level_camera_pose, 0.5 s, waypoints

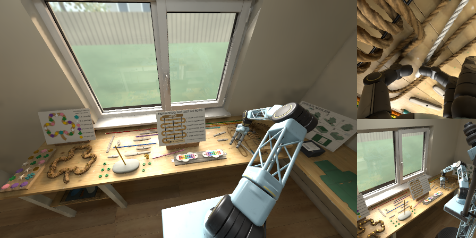R 577 890 759, -4 100 -4, -64 -5 -77, 13, tips 0 -21 157, 30 120 161, 0 16 159, -30 120 161. Base. Camera 905, 0 65 76, 100 0 0
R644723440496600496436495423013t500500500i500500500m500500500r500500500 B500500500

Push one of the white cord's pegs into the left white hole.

R645724441496600496436495423014t500501501i500505496m500502502r500505496
